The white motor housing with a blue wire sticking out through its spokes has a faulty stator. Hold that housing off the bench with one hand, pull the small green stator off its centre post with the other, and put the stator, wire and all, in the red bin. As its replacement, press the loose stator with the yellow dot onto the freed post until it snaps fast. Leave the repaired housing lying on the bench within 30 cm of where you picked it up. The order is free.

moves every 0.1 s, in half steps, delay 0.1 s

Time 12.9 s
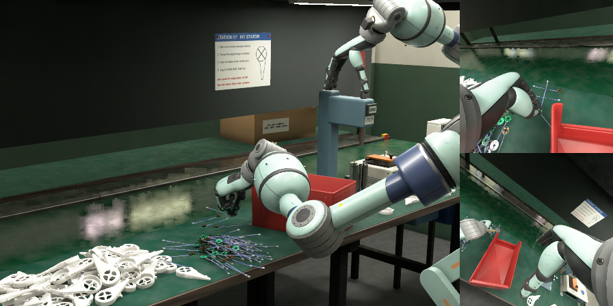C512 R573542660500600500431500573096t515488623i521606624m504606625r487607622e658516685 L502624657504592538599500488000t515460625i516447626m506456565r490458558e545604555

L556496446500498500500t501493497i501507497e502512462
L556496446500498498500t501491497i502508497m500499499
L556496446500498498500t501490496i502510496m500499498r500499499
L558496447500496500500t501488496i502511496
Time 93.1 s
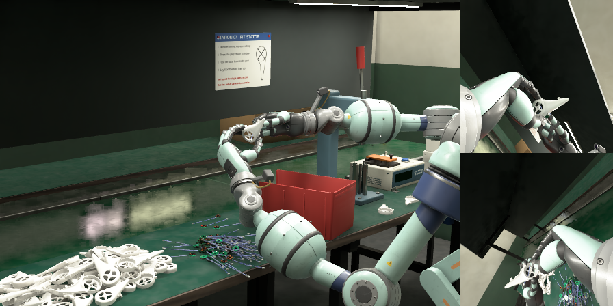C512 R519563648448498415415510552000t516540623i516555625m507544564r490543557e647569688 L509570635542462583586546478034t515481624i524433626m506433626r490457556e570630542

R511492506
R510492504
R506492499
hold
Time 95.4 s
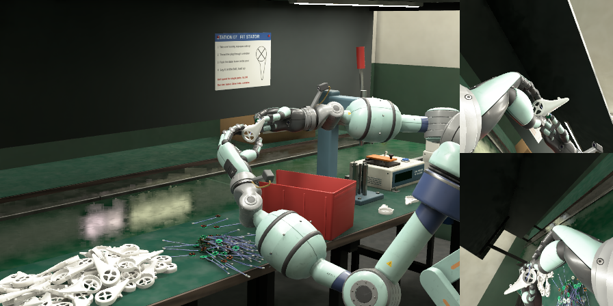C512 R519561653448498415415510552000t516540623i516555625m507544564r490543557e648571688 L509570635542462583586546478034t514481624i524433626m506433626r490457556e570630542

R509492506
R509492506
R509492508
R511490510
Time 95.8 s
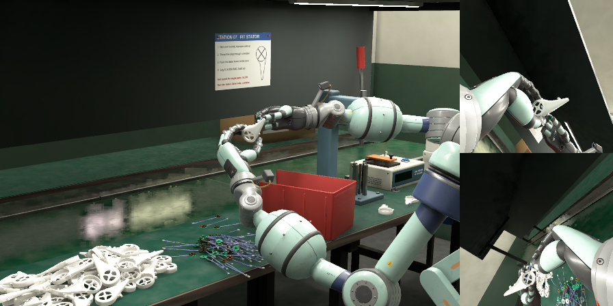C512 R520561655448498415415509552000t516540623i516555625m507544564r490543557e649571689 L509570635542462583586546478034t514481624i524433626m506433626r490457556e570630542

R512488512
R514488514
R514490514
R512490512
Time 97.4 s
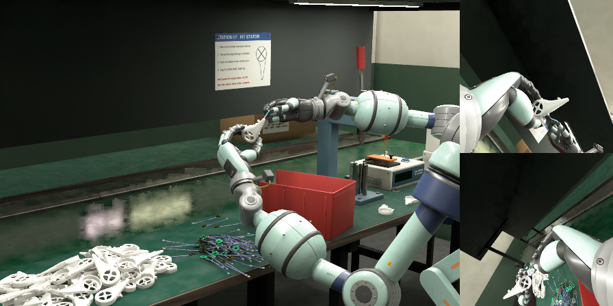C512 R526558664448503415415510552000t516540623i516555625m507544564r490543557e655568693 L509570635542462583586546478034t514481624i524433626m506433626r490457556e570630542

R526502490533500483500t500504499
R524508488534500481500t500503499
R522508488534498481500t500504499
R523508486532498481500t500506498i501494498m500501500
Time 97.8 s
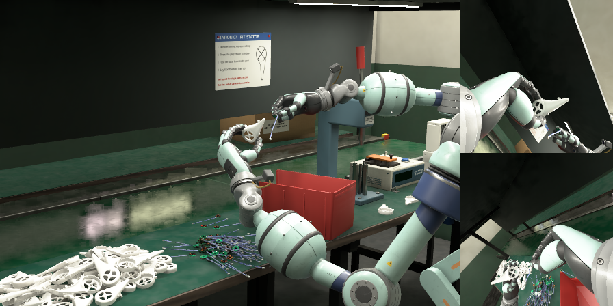C512 R532561664451533419416508554000t515540624i516555625m507544564r490543557e660548697 L509570635542462583586546478034t514481624i524433626m506433626r490457556e570630542

R523510484532498481500t500504498i500496498m500501499 Lt502482497m500509497
R523508486533500483500t500503499i500497499
R521510485533500483500
R521510483532498481500m500500501
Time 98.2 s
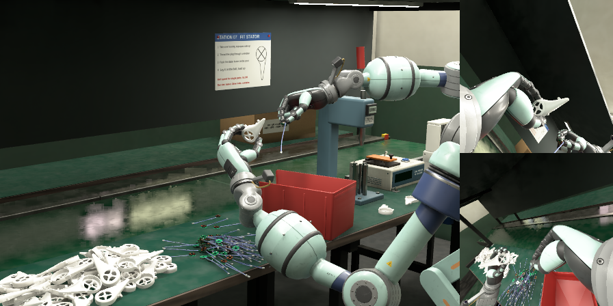C512 R537564662458558430417505555000t515540623i516555624m507545563r490543557e661535695 L509570635542462583586546478034t515481625i524433626m506433626r490457556e570630542

R521512483532498481500
R521512483534498481500e480464476
R521510483533500483500e478464474
R521510483531500483500t501504498i501496498e476470474
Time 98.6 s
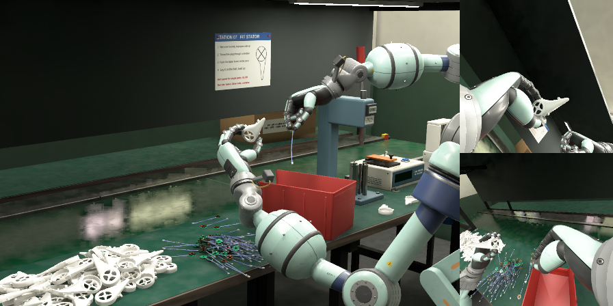C512 R540568660467576444417504555000t515540623i516555625m507545564r490543557e660527691 L509570635542462583586546478034t515481625i524433626m506433626r490457556e570630542

R521514483532498481500t500503499e472476471
R521516483532498481500
R521522483531498483500i500497499
R521526483531498483500
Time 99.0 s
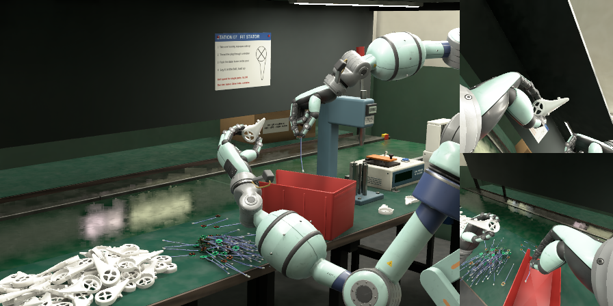C512 R546573658480592466416502555000t515539624i517554624m507545564r490543557e656516683 L509570635541462583586546478034t515481625i524433626m506433626r490457556e570630542

R521538481531498483500
R521560483527500486500
R519578485518500489500m500499500
R514574490509500493500
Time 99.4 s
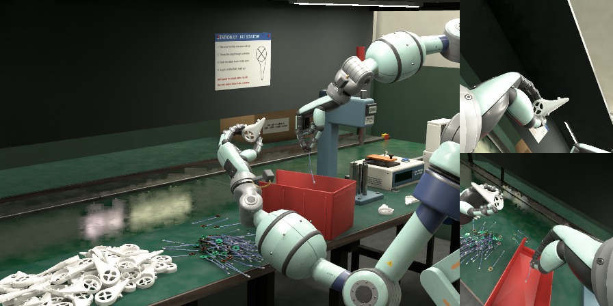C512 R550582656490598485416499554000t515540623i516555624m507545564r490543557e652513679 L509570635542462583586546478034t515481625i524433626m506433626r490457556e570630542

R509558495e475532502
R507530497e484522501
hold
R503498496
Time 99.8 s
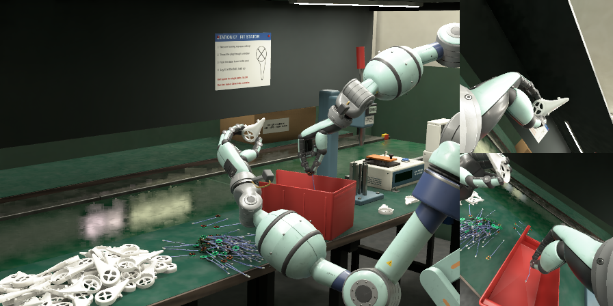C512 R551594655493599489416500554000t515540623i516555624m507544564r490543557e649516678 L509570635542462583586546478034t515481625i524433626m506433626r490457556e570630542

hold
R502502498
R500524498e486538512
R500552500e480566523
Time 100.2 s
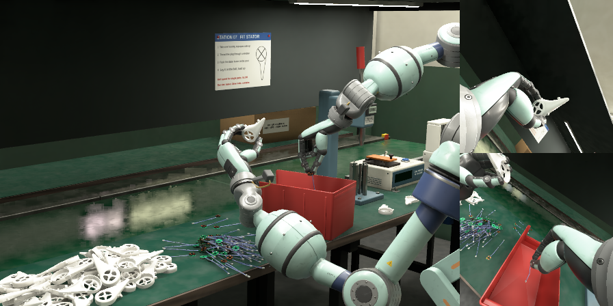C512 R551595655492599489416500554000t515540623i516555624m507544564r490543557e648517678 L509570635542462583586546478034t515481625i524433626m506433626r490457556e570630542

R495572505e476578522
R488578508e474588520
R482566511500498502500e477586516
R477552514
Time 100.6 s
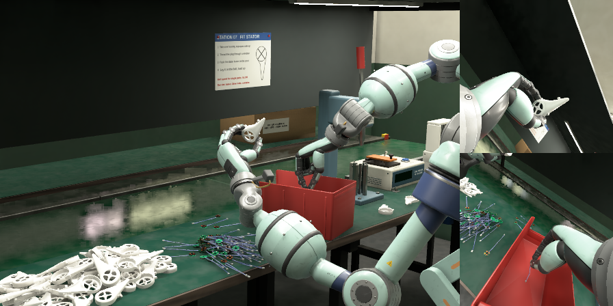C512 R549610656493599488416500554000t515540623i516555624m507544564r490543557e644533682 L509570635541462583586546478034t515481625i524433626m506433626r490457556e570630542

R477546514500500500500
R477544514
R475542516
R475542516
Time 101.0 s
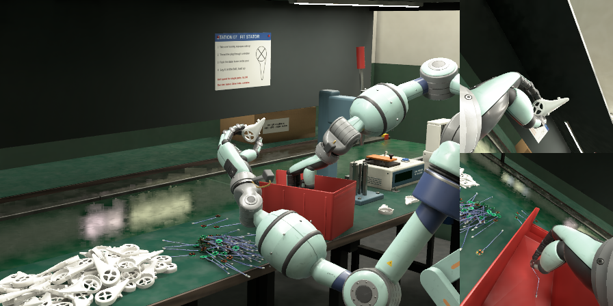C512 R543621660493599488416500554000t515540623i516555624m507544564r490543557e640541681 L509570635541462583586546478034t515481625i524433626m506433626r490457556e570630542

R482534511
R489524506
R496510501
hold
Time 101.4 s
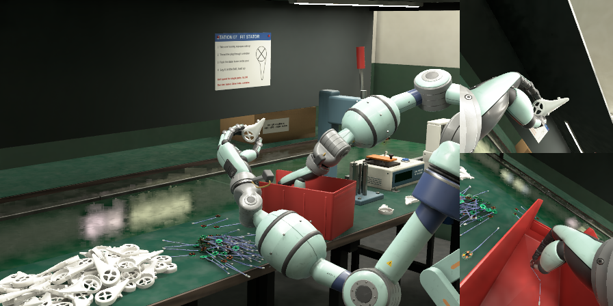C512 R539627663493599488416500554000t515540623i516555624m507544564r490543557e637546680 L509570635541462583586546478034t515481625i524433626m506433626r490457556e570630542

hold
hold
Rt500502499i500498499m500500501r500500501 Lt500482496
Rt500498500i500502500m500499504r500498504
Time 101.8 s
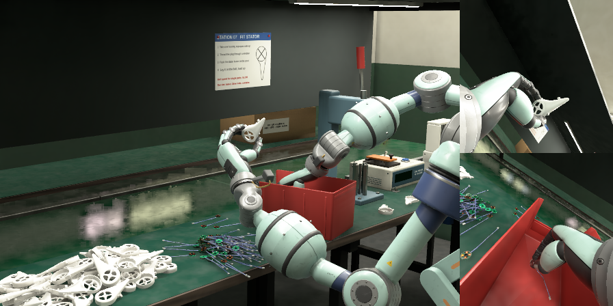C512 R539628663492599488416500554000t515540623i516555624m507544564r490543557e637546680 L509570635542462583586546478034t515481625i524433626m506433626r490457556e570630542

Rt500493501i499506501r500499505
Rt500491501i499508501m499499508r500499505
Ri499506501r500499506
hold
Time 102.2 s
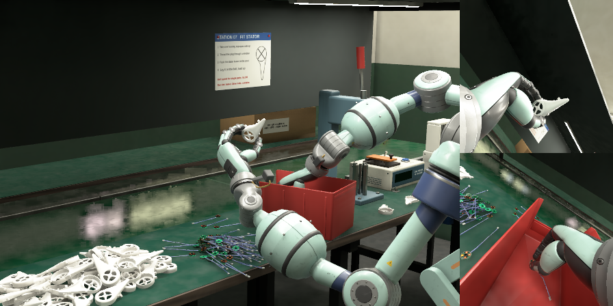C512 R539628663492599488416500554004t515533624i516561625m506543571r490541562e637546680 L509570635542462583586546478033t514481624i524433626m506433626r490457556e570630542

Rt500499500m500501502
hold
hold
R502486498
R505468497
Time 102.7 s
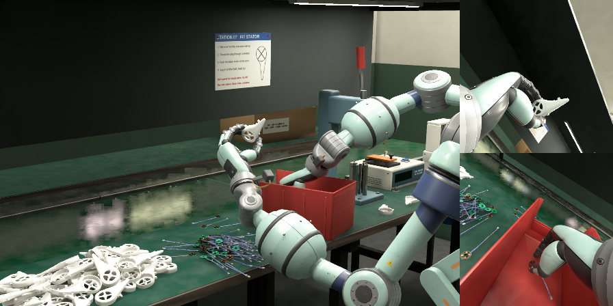C512 R539627663492599488416500554008t515531624i515562625m506544574r490540566e637546680 L509570635542462583586546478033t514481624i524433626m506433626r490457556e570630542

R513444492
R523426486 Lt502482496
R530414481
R535408475
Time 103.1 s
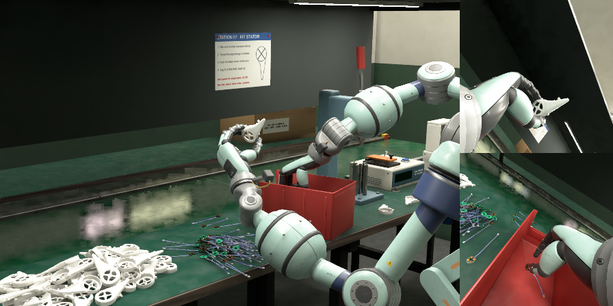C512 R542614661492599488416500554008t515531624i515562625m506544574r490540566e642536681 L509570635542462583586546478033t514481624i524433626m506433626r490457556e570630542

R530414464505492497500
R520428455511484496500
R505454448517478493500
R492476448521474493500
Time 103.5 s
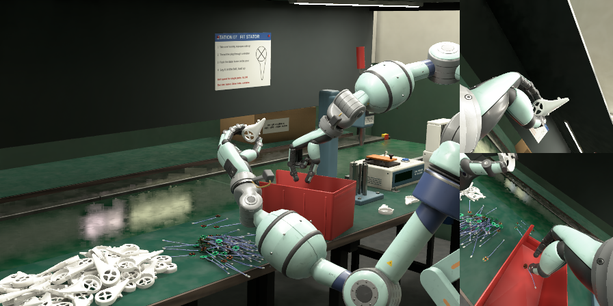C512 R547599655494599492413498549008t515531624i515562625m506544574r490540566e645526680 L510570635542462583586546478033t514481624i524433626m506433626r490457556e570630542

R486490449521472493500
R484496451522472491500
R486496451521472493500e462528473
R486498449521472493500e464542482
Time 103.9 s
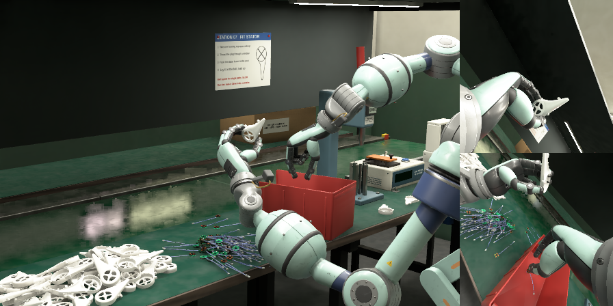C512 R544596645500600508405497530008t515531624i515562625m506544574r490540566e639523672 L509570635542462583586546478033t514481624i524433626m506433626r490457556e570630542

R486506451521472493500e463546480
R482516450521472495500e462550475
R480538450519474495500e459576479
R478562450517474497500e460606485
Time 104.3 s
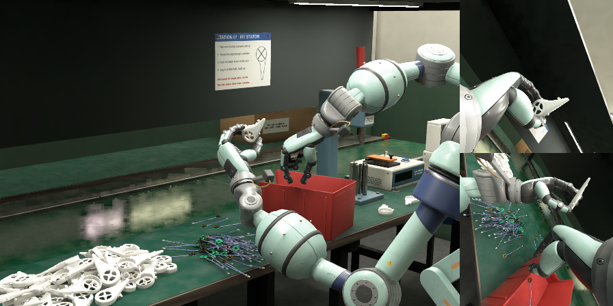C512 R539598634500597526400499506008t515531624i515562625m506544574r490540566e629533666 L509570635541462583586546478033t514481624i524433626m506433626r490457556e570630542

R479580458512478500500e467620488
R483586469508484501500e479622490
R493582481506490501500e488614490
R501570492e501602496
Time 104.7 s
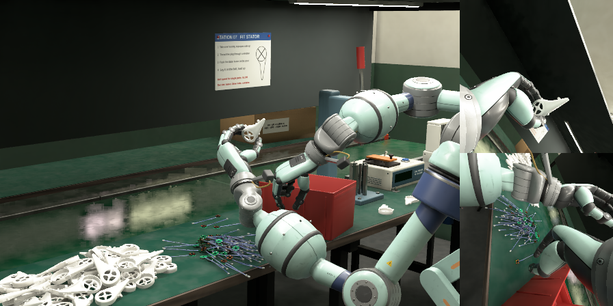C512 R535613627497594533400500492008t515531624i515562625m506544574r490540566e625552664 L509570635542462583586546478033t514481624i524433626m506433626r490457556e570630542

R506554499502498500500e506582499
R506534501e508558499
R504520501e506538499
hold
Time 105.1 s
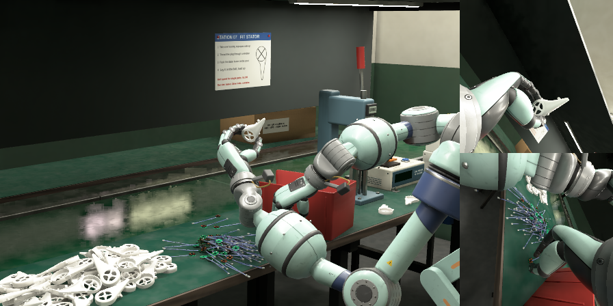C512 R535626626497594534401500490008t515531624i515562625m506544574r490540566e626569664 L509570635542462583586546478033t514481624i524433626m506433626r490457556e570630542

hold
hold
hold
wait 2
R498504502
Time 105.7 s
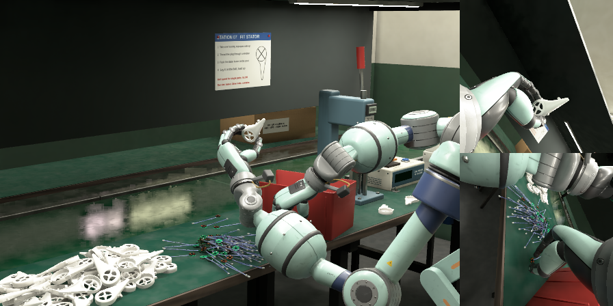C512 R535626626496594534401500490008t515531624i515562625m506544574r490540566e626569664 L509570635542462583586546478033t514481624i524433626m506433626r490457556e570630542

R493510505
R490514509
R490514511
R491510507
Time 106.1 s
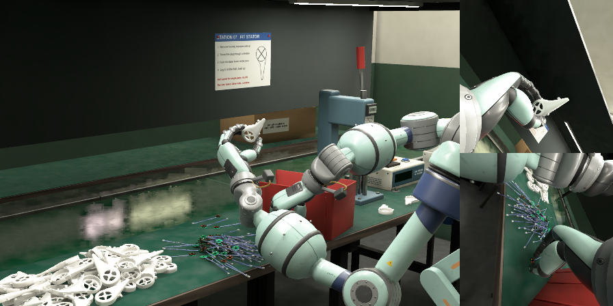C512 R533628628496594534401500490008t515531624i515562625m506544574r490540566e625571663 L509570635542462583586546478033t514481624i524433626m506433626r490457556e570630542

R493508505
hold
hold
hold
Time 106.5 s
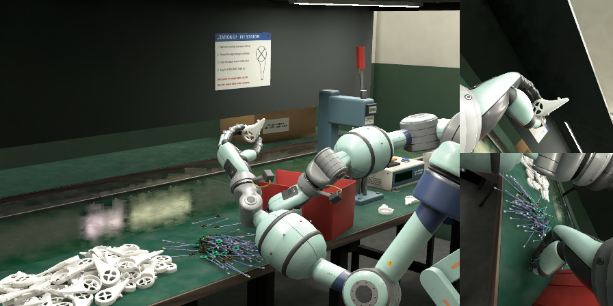C512 R531630629496594534401500490008t515531624i515562625m506544574r490540566e625571662 L509570635542462583586546478033t514481624i524433626m506433626r490457556e570630542

hold
R502500500
R500502500
R500506502
R500506500 Lt503482496m500509496
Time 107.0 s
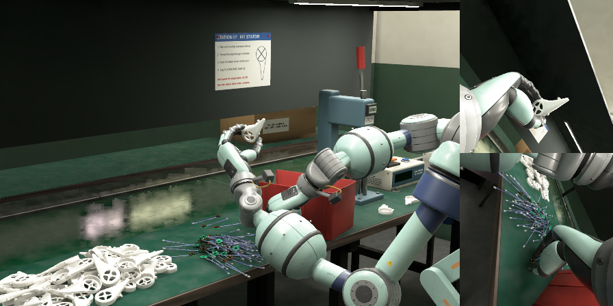C512 R531631629496594534401500490007t515531624i515562625m506544574r490540566e625572662 L509570635542462583586546478033t514481624i524433626m506433626r490457556e570630542

R504498499
R504498499 L502498498
hold
hold
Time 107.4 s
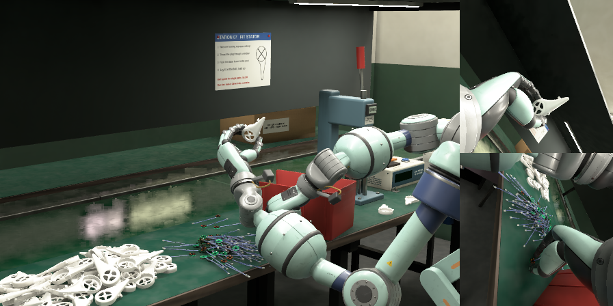C512 R531631629496594534401500490008t515531624i515562625m506544574r490540566e625572662 L510570635542462583586546478033t516481624i524433626m506433625r490457556e570630542

hold
Lt500482496
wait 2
R503500496
R502502498
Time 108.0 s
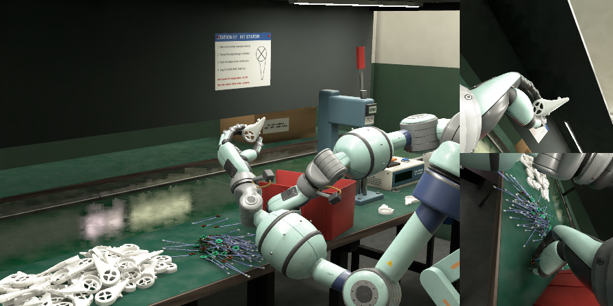C512 R531631629496594534401500490007t515531624i515562625m506544574r490540566e625572662 L510570635542462583586546478033t515481624i524433626m506433625r490457556e570630542

R500504500
R502498498 L502498498
hold
Ri500501500
hold
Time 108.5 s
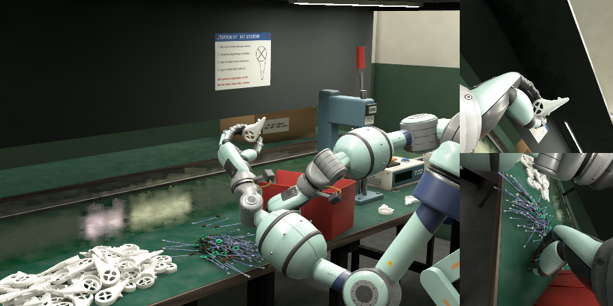C512 R531631629496594534401500490008t515531624i515562625m506544574r490540566e625572662 L510570635541462583586546478033t515481624i524433626m506433625r490457556e570630542

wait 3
R504500499
R504502499
R502504500
R502498498 L502498498t499482496
R504498499
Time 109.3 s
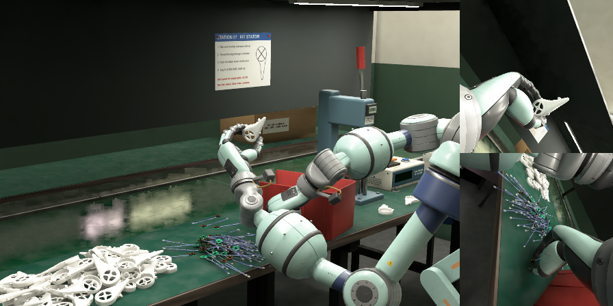C512 R531631629496594534401500490008t515531624i516563625m506544574r490540566e625572662 L510569635542462583586546478033t515481624i524433626m506433625r490457556e570630542

hold
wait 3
R502500498
R502502498t500501500 Lt502482497
R500506500t500505499i500496499m500500499r500500499
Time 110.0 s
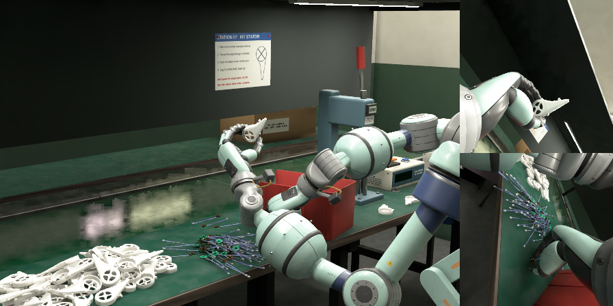C512 R531631629496594534401500490008t515531624i516563625m506544574r490540566e625572662 L510570635542462583586546478033t514481624i524433626m506433625r490457556e570630542

R502498498t501510498i501492498m500500497r500500497 L502498498
Rt501512497i501490497
Rt501508498m500500497r500500497
Rm500500497r500500497
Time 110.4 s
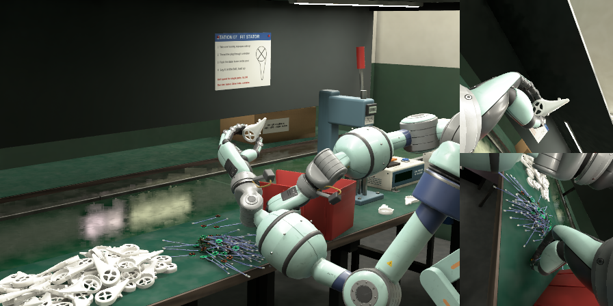C512 R531631629496594534401500490000t515540622i516555623m506544571r490540563e625571662 L510570635541462583586546478034t514481624i524433626m506433625r490457556e570630542

Rt501504499i501496499m500500497
Rm500500497r500500497
Rt500501500i500499500m500500497r500501497
R503500496t500496501i499504501m500500497
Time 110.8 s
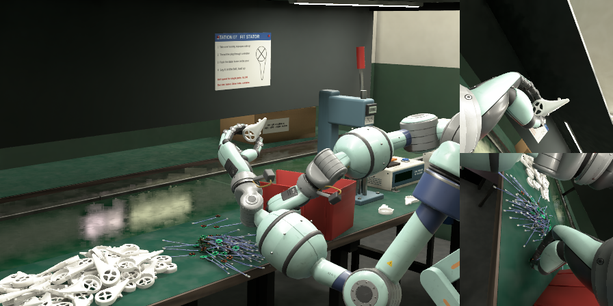C512 R531631629496594534401500490000t516540623i517555623m506544568r490540559e625571662 L510570635542462583586546478034t514481624i524433626m506433625r490457556e570630542

R503504496t500499500i500501500r500501499
R505506497t500501500i500500501r500501500
Rt501503500i501497500m500500499r500501499 Lt503482496
Rt501504499i500495499m500500498
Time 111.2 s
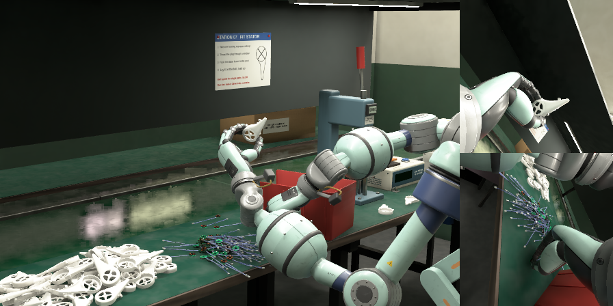C512 R531631629496594534401499490000t514540623i517556624m506544566r490542558e625572662 L510569635542462583586546478034t514481624i524433626m506433625r490457556e570630542

Rt502505499i501494498m500501498r500501498
Rt502506498i501493498
Rt502509497i502491497
R502502498m500500499
R502498498 Lt501482496m501508497
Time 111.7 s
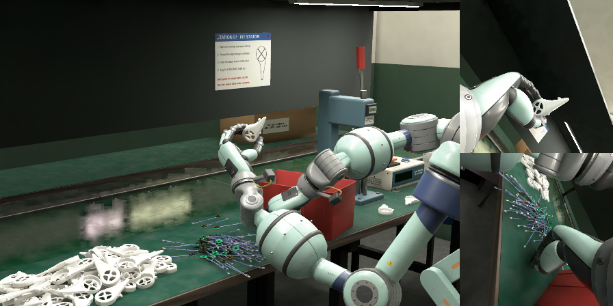C512 R531631629496594534401499490000t515540623i517555624m506545564r490543556e625572662 L510569635542462583586546478033t515481624i524433626m506433625r490457556e570630542

R502490498
R504484499
R504476499t501504498i500496498
R502472498t500501499i499500499
